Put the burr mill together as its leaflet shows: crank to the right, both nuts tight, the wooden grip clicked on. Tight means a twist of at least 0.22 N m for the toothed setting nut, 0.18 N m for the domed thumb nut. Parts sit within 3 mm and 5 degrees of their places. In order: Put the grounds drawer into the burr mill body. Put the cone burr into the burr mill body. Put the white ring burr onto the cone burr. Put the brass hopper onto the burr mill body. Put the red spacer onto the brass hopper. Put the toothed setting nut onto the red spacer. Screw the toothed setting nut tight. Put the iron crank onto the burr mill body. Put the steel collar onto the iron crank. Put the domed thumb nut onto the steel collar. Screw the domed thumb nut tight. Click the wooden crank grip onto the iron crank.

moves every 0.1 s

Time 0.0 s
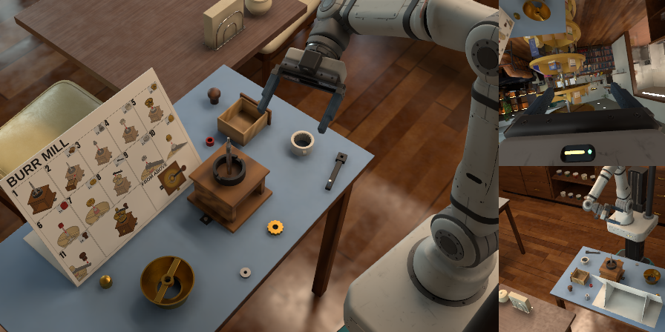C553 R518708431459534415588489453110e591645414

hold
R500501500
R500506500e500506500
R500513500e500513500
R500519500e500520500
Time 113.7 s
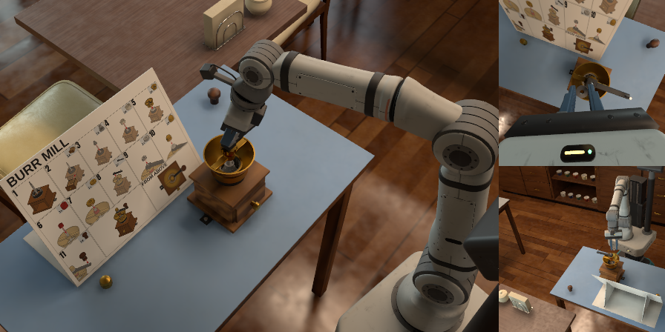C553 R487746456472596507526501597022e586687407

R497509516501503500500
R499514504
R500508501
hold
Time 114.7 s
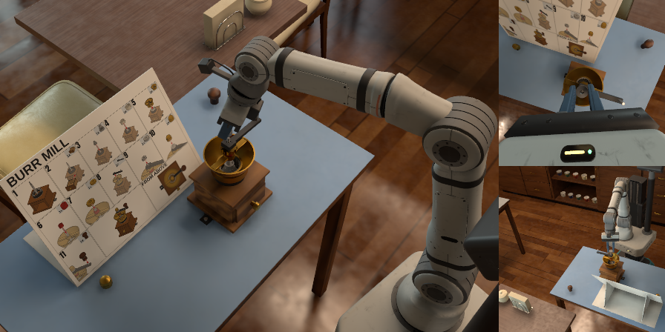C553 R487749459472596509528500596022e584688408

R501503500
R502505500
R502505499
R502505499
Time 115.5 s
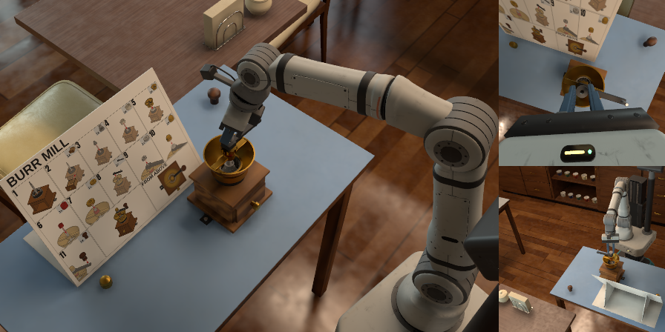C553 R487753459472596509528500596022e584688408

R500505500
R500505500500500501500
R500506500
R501506500
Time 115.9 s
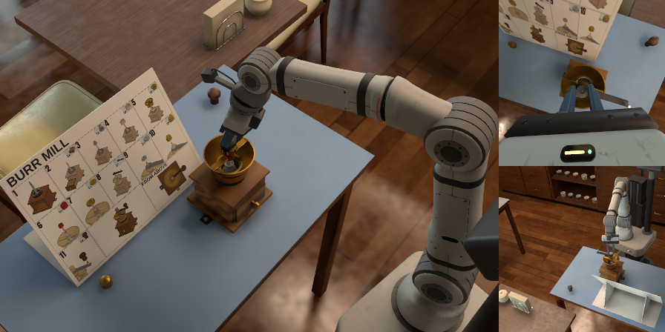C553 R487756459471595509528500596022e584688408

R500505500
R500504500
hold
hold
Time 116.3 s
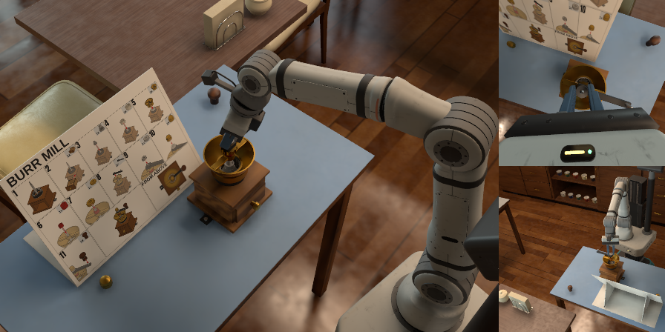C553 R487757459471595509528500596022e584688408

hold
hold
R500500500500500499516
hold
hold
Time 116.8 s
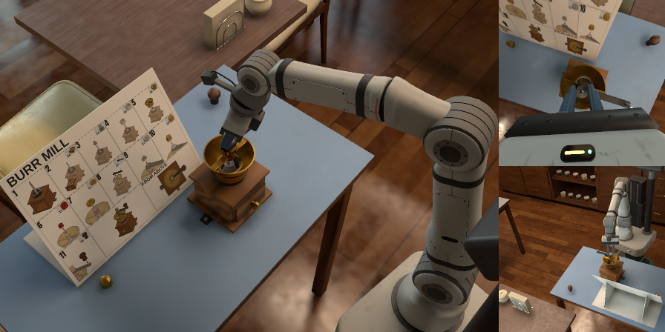C553 R487757459472596508528500596022e584688408

hold
R500500500
hold
R502495499
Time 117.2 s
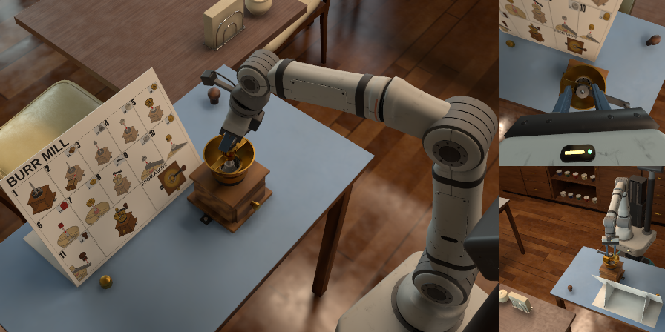C553 R487757459472596509528500596038e584688408

R505485498
R501478493500500500507
R491478483500501498500
R476488474499501496500
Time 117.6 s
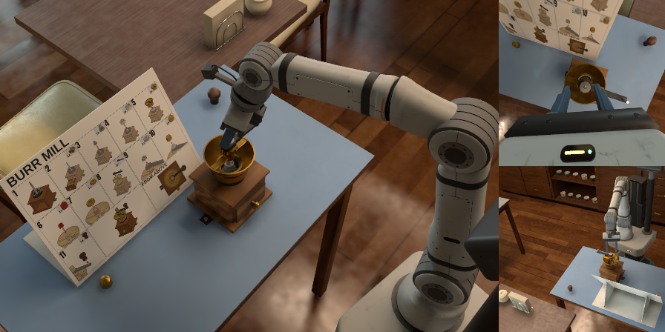C553 R487750456472596509529500596045e585687407

R464500468498501495500
R458512466498501495500
R457518465498501495500
R459522465498501496500
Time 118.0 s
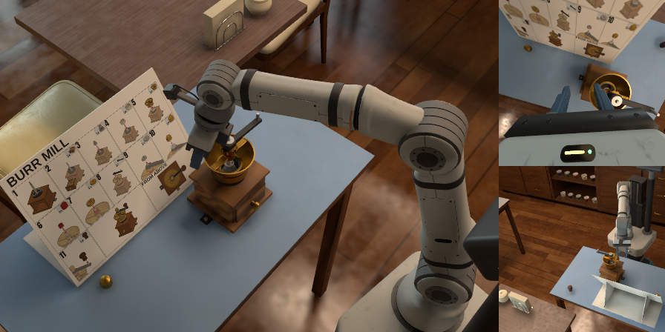C553 R472753443480598507530499595045e572691408

R460525467498502496500
R460528468498502496500
R461530469498501496500
R462531469498501496500
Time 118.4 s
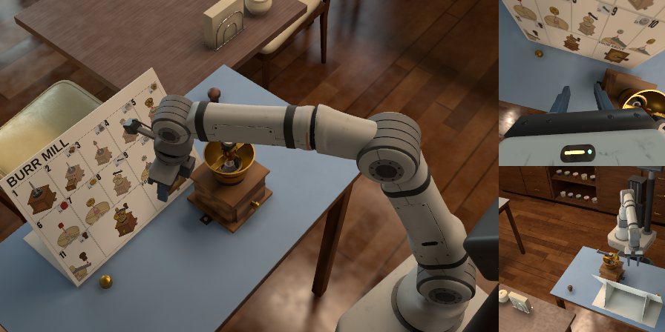C553 R456764429486599505533500595045e555698408

R462530469498501496500
R462530469498501496500
R462531469498501496500
R462531469498502496500
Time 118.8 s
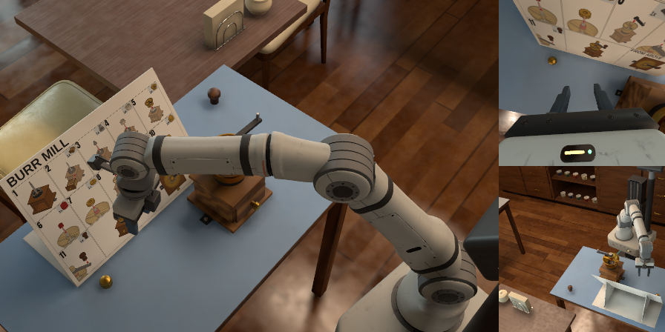C553 R441776417493600503534500594045e537710405

R461531469498502496500
R462531469498501496500
R464532470498501496500
R472532477
